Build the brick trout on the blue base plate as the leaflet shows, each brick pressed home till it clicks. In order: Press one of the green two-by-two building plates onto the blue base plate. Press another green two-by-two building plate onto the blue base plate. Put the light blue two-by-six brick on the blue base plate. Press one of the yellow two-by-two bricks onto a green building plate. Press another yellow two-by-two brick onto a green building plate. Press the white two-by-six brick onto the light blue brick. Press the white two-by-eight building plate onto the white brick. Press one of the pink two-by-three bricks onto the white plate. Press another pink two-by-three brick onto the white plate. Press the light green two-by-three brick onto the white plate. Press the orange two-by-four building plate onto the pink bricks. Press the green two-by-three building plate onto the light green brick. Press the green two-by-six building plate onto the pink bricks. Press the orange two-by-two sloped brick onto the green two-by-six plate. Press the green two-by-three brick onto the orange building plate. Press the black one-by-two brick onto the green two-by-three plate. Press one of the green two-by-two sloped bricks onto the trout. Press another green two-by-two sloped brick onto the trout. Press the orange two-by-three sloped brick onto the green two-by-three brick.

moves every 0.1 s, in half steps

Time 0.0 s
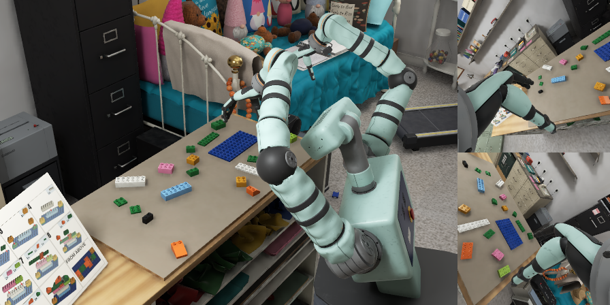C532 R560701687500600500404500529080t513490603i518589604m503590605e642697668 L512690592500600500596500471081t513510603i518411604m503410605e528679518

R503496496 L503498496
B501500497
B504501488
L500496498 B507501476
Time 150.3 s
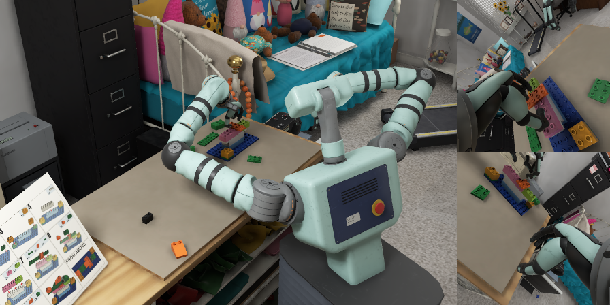C532 R571751693500600500419500559050t513508604i520571606m505570605e665707686 L508747687499600501447500415028t513489591i513433592m505464562e462729607

R503498495 L547524446500472500500
L550538443500470500500
L550546445498472500500
L544546454498478498500
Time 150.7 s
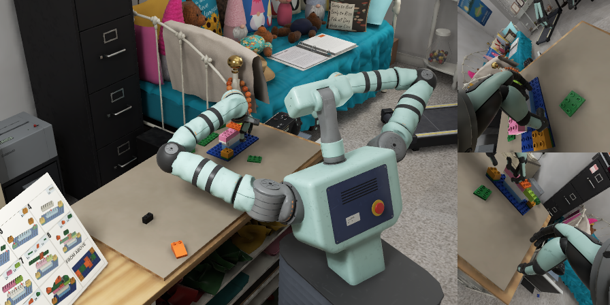C532 R572751693500600500419500559050t513508604i520571606m505570605e665707686 L518755675499600501467500406028t513489591i513433591m505464562e460726601

L534540464500482498500
L524528474500486500500
L516518483498492500500
L508508491
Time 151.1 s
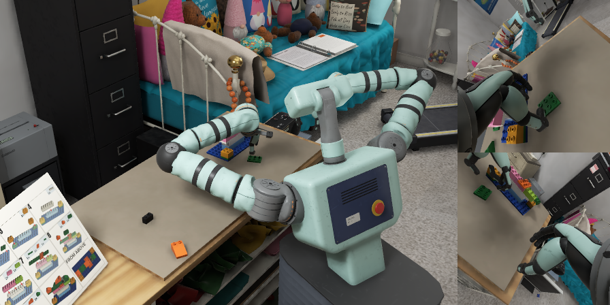C532 R572752693500600500419500559050t513508604i520571606m505570605e665707686 L524762669499600501478500403028t513489591i513433591m505464562e460726601

hold
L500498498500500500500
hold
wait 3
L498512498
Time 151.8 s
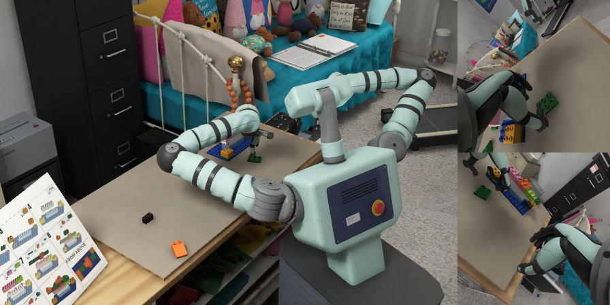C532 R572752693500600500419500559050t513508604i520571606m505570605e665707686 L524763669500600500478500402028t513489591i513433591m505464562e460727601

L496528499
L496534499
L498532498500498498500
L501524496
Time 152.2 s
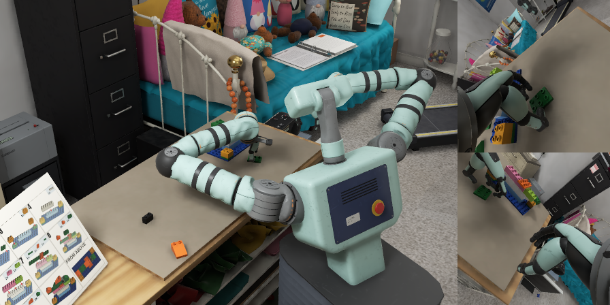C532 R572752693500600500419500559050t513508604i520571606m505570605e665707686 L524770669500600500478500402028t513489591i513433591m505464562e459731601

L500514498500500500500
L500510498
L500506498
hold
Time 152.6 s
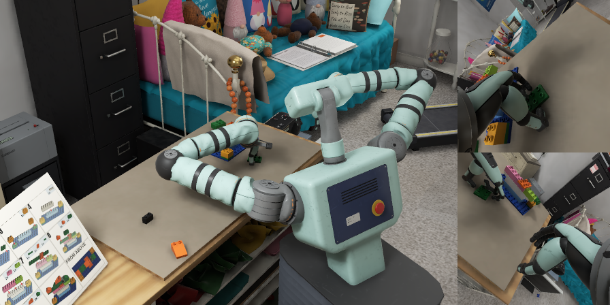C532 R572751693500600500419500559050t513508604i520571606m505570605e665707686 L524773669500600500478500402028t513489591i513433591m505464562e459733601

hold
Lt500494500i500505500
Lt501489500i501511500
Lt501488500i501512501
Lt501491500i500505500
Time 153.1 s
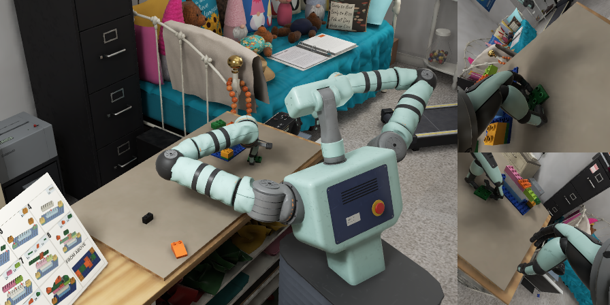C532 R572752693500600500419500559050t513508604i520571606m505570605e665707686 L524773669500600500478500402017t514481591i514440591m505464562e459733602

Lt500499500i500499500
Lt500500499i501505498m500500499
Lt500495497i502512495m500500497
Lt501490496i503516493
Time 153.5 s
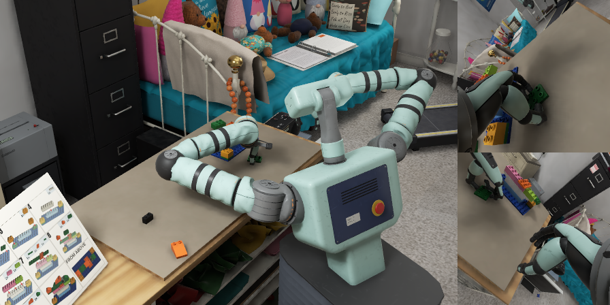C532 R572752693500600500419500559050t513508604i520571606m505570605e665707686 L524773669500600500478500402016t514481590i514440591m505464562e459733602

Li503514494m500500497
Lt501485495i503517494m500500497
hold
Lm500500497
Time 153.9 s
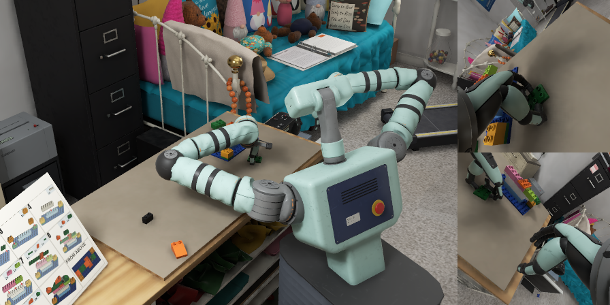C532 R572752693500600500419500559050t513508604i520571606m505570605e665707686 L524773669500600500478500402016t514481590i515442591m505464557e459733602

hold
hold
L501494496m500500498
L500486498
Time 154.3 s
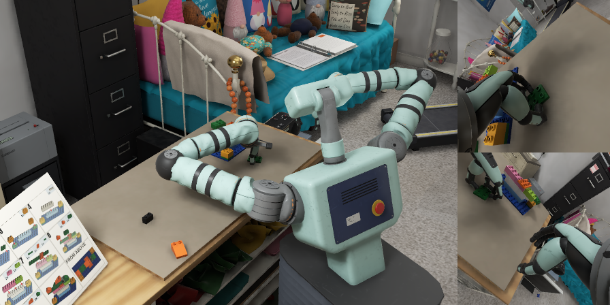C532 R572752693500600500419500559050t513508604i520571606m505570605e665707686 L524773669500600500478500402016t514481591i515442592m505464555e459733602

L497468504500494500500
L496450511500486500500i503516492m500499499
L492436529500472500500
L489428545500456500500
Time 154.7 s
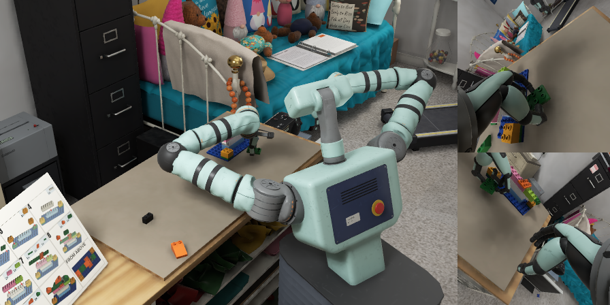C532 R572751693500600500419500559050t513508604i520571606m505570605e665707686 L522763673500600500490500400016t514481591i517442592m505463553e461726604

L487424555500446500500
L484426560500442502500
L484446562502440502500
L483470564502438502500
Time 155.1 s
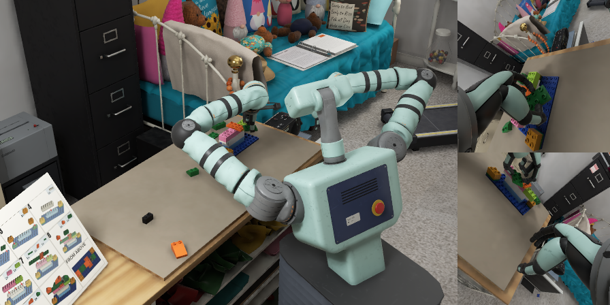C532 R572752693500600500419500559050t513508604i520571606m505570605e665707686 L519749686501600499533499406016t513481591i517442592m505463553e472712613

L481488564502438502500t503485493m500499499
L482498562502440502500
L486504552504446503500
L488506540504456503500
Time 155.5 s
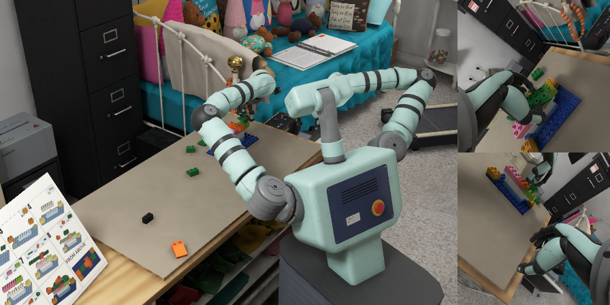C532 R572752693500600500419500559050t513508604i520571606m505570605e665707686 L516748700500600499571499429016t514481591i518442592m505462552e487706623

L491512527502472500500
L495516513502486500500
L497512504
L498502498
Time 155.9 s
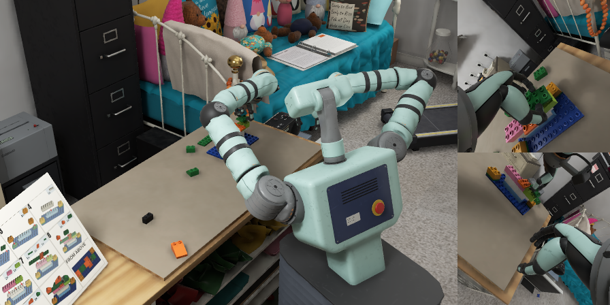C532 R572752693500600500419500559050t513508604i520571606m505570605e665707686 L514751704500600500580500440016t515481591i518442592m505462552e491707627

hold
hold
hold
hold
Lt503485494i500516491
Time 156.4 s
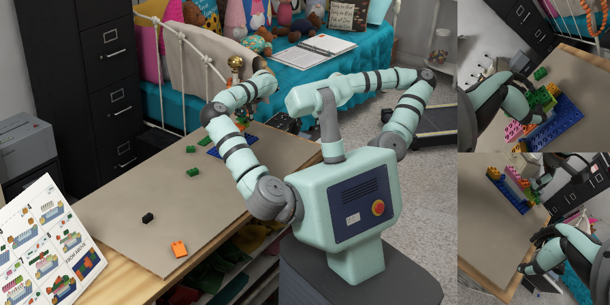C532 R572752693500600500419500559050t513508604i520571606m505570605e665707686 L514751704500600500580500440016t515481591i518442592m505462552e491707627

hold
hold
L497498495507496493500
L495500493516494489500
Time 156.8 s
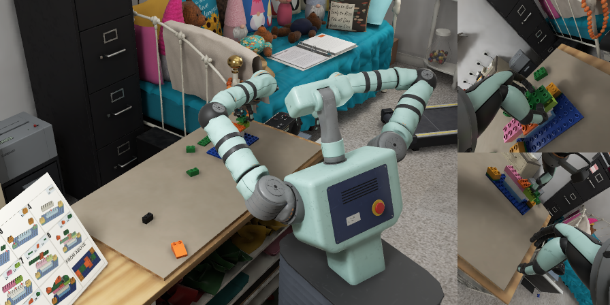C532 R572752693500600500419500559050t513508604i520571606m505570605e665707686 L514751704503600504581500441017t516481592i516443592m505462552e490707626

L493502493519494487500
L493502493517496487500
L497502493510498492500
L501504494
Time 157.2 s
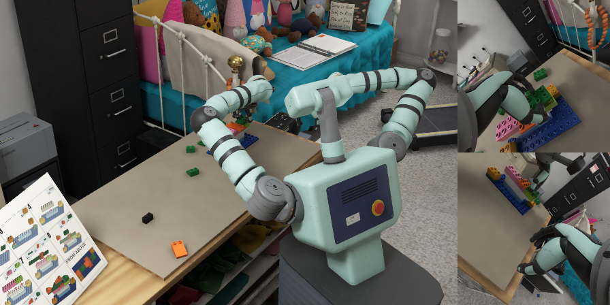C532 R572752693500600500419500559050t513508604i520571606m505570605e665707686 L513753704510599514582500443017t516481592i516443592m505462552e484708623

L501506496500500498500
L498504498
L496504497
L494506499
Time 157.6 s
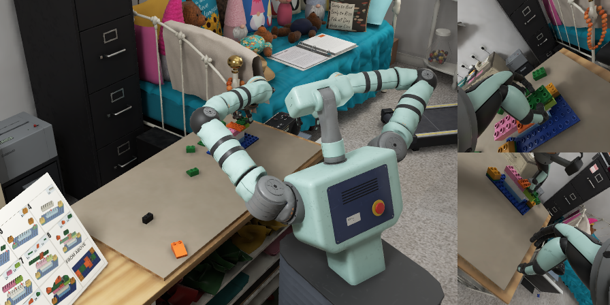C532 R572752693500600500419500559050t513508604i520571606m505570605e665707686 L514753704511598514582499443017t517481591i516443592m505462552e484709623

L496506499
L496506497
hold
L498506498
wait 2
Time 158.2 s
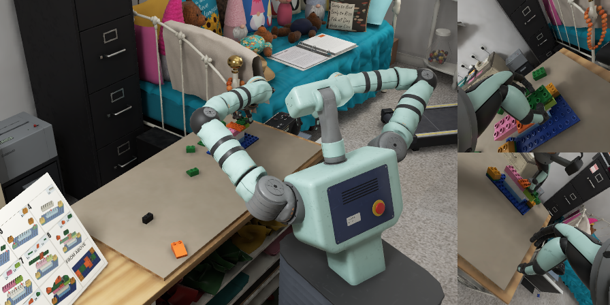C532 R572752693500600500419500559050t513508604i520571606m505570605e665707686 L514753704511598514582499443017t517482591i516443592m505462552e484709623

hold
L498500498
L498496498
L496496497500510502500
L496496497500518500500
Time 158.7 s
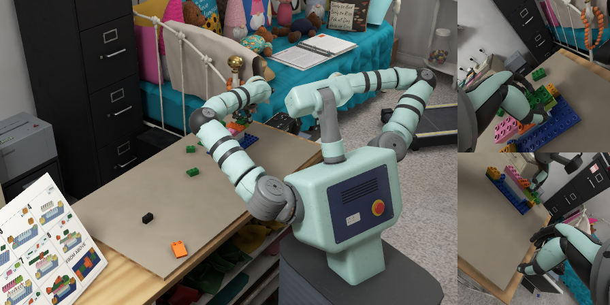C532 R572752693500600500419500559050t513508604i520571606m505570605e665707686 L513753704511599513580499441017t517482592i516443592m505462552e483709622

L497498495502514500500
L499500496
L498502498500500500500
hold
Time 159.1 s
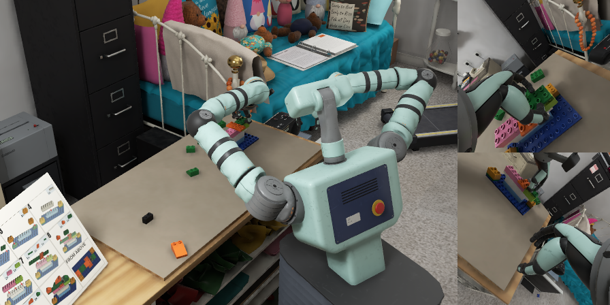C532 R572751693500600500419500559050t513508604i520571606m505570605e665707686 L513753704511598513577500436017t517482592i516443592m505462552e481710621

R498498498 L501502496t500484493i501515493
hold
L501504496
L499504496
hold
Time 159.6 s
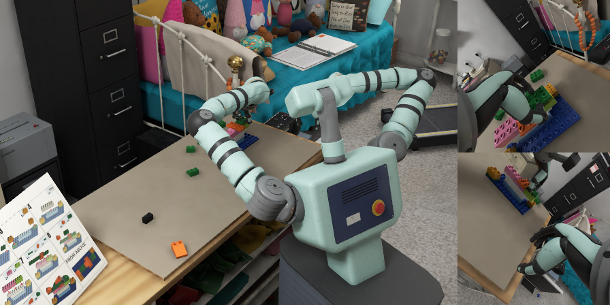C532 R572752693500600500419500559050t513508604i520571606m505570605e665707686 L513753704511598513577500436017t516481591i514442592m505462552e481710622

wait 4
L497500495t500492497i501509497
L497496495t499500500i500501500
Lt500501500i500499500
L499496496t500502500i500498500
L501490496t500503500i500497500
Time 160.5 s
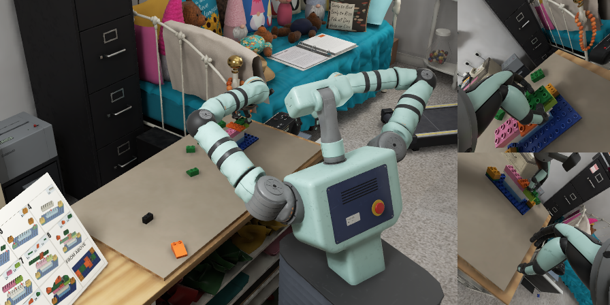C532 R572752693500600500419500559050t513508604i520571606m505570605e665707686 L513753703511598513577500436018t516482591i514442592m505462552e481710621

L503482496t500503500i500496500
L505482495497500504500t498507500i499492500m500501504
L512484492493500507500t497505499m500502506
L518492489490500508500t498503499i499495499m500500506
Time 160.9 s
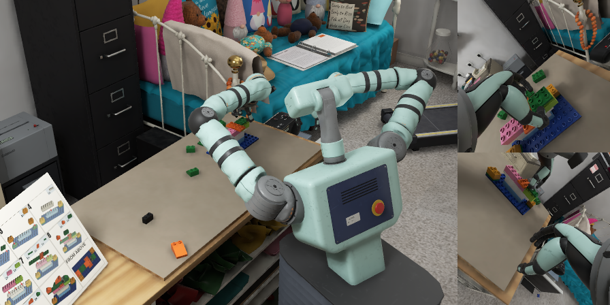C532 R572752693500600500419500559050t513508604i520571606m505570605e665707686 L514750703509599511577500436027t514488591i513435592m505463555e484708622

L519498487488500510500m500500505
L521500486487500512500m500500504
L519502485487500512500m500501503
L512506490t499500500m500500502
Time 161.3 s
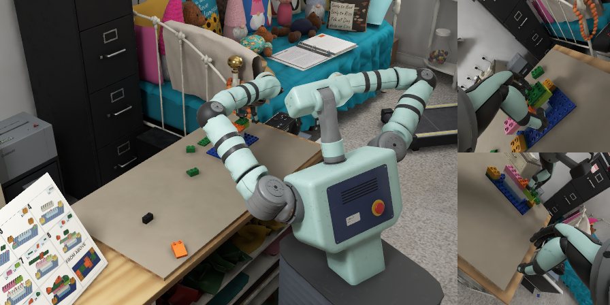C532 R572752693500600500419500559050t513508604i520571606m505570605e665707686 L518751700501600501577500436028t514489590i513433591m505463561e490705625

L503512495498500502500
L498520498m500500501
L498524498
L498530498i500500502
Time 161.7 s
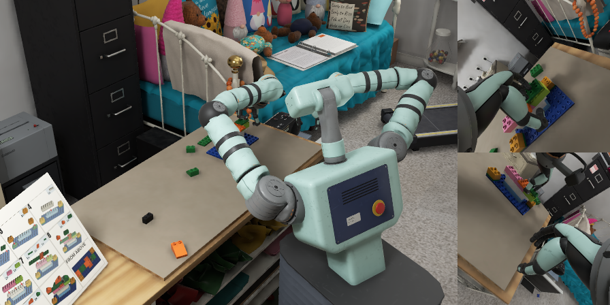C532 R572751693500600500419500559050t513508604i520571606m505570605e665707686 L519753700499600502577502436028t513489590i513432589m505463562e490705625

L498534498
Li499501505
hold
Li499502507
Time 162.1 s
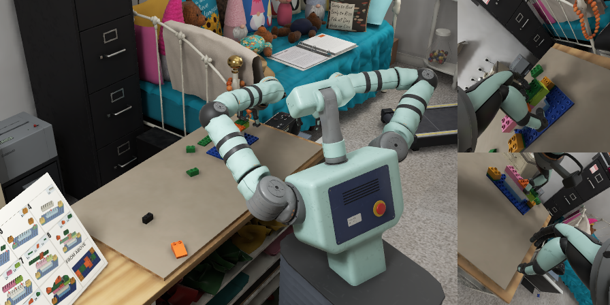C532 R572752692500600500419500559050t513508604i520571606m505570605e665707686 L519753700497600503577504436029t513489590i513432587m505464562e490706626

hold
Li499502508
Li499502508
L498528498i499502508
L496510497
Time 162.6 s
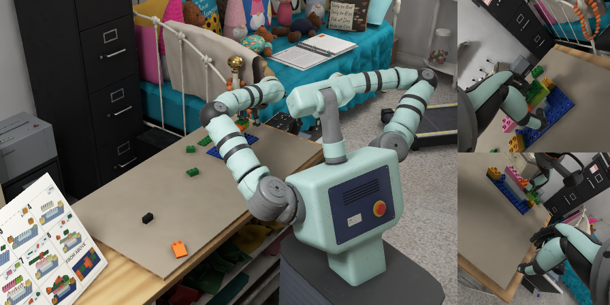C532 R572752692500600500419500559050t513508604i520571606m505570605e665707686 L519753700497600504577505436028t513489590i513432591m505464562e490706626

L496490497
L496480497
L496476497
L480478508498494498500i500498499
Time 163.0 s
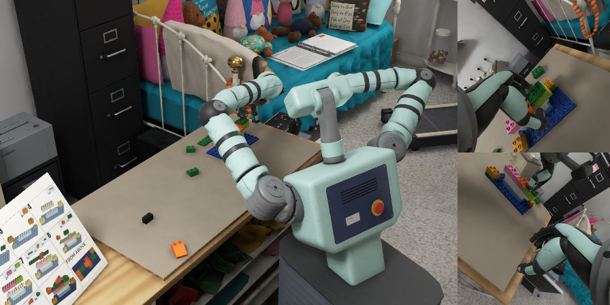C532 R571752693500600500419500559050t513508604i520571606m505570605e665707686 L518750700499600500577501436027t513489590i512434597m505464562e491704625

L466486520500488498500i500499496
L473496515i500499495
L489498504500496500500
hold
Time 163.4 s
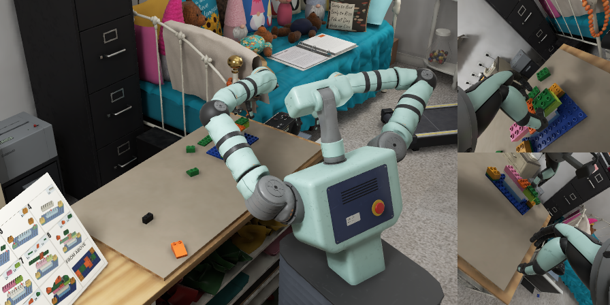C532 R572752693500600500419500559050t513508604i520571606m505570605e665707686 L513748704500600500580500441028t513489590i513434592m505464562e491705626

hold
hold
hold
hold
hold
